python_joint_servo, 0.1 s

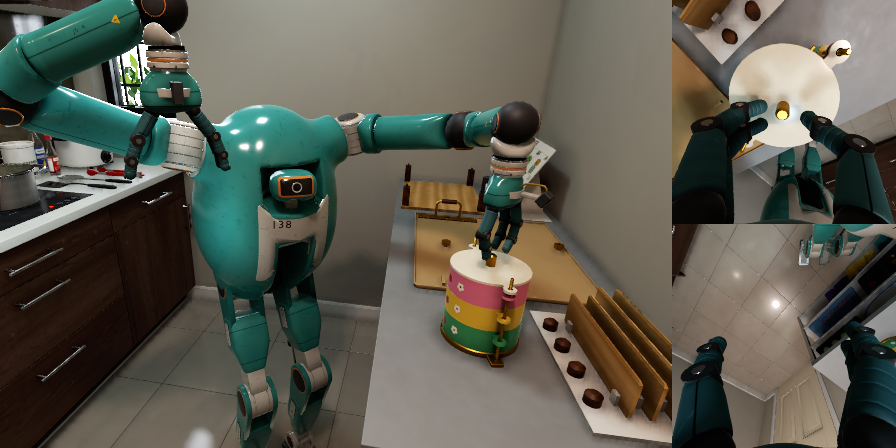R joints 109 95 -56 119 129 -113 -31, 288 -301 357, 0 0 -100, 0 100 0, 126, tips 0 -75 146, 12 74 147, -12 74 147. L joints 97 48 -66 67 -88 103 -41, 565 197 201, -2 4 -100, 14 -99 -4, 36, tips 0 27 145, 12 -26 146, -12 -26 146. Torso joints 481. Base. Camera 989 -461 519, -77 53 -36, 56 83 3
right.servo_j([1.901, 1.660, -0.974, 2.075, 2.244, -1.966, -0.542])
right.gripper.move(0.126)
right.move_thumb(0.000, -0.075, 0.146)
right.move_index(0.012, 0.074, 0.147)
right.move_middle(-0.012, 0.074, 0.147)
left.servo_j([1.697, 0.835, -1.152, 1.174, -1.532, 1.792, -0.723])
left.gripper.move(0.036)
left.move_thumb(0.000, 0.027, 0.145)
left.move_index(0.012, -0.026, 0.146)
left.move_middle(-0.012, -0.026, 0.146)
torso.move(0.481)
base.move(0.000, 0.000, 0.000)

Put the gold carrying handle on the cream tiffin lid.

left.servo_j([1.723, 0.833, -1.147, 1.153, -1.523, 1.817, -0.733])
left.move_thumb(0.000, 0.028, 0.145)
left.move_index(0.012, -0.027, 0.146)
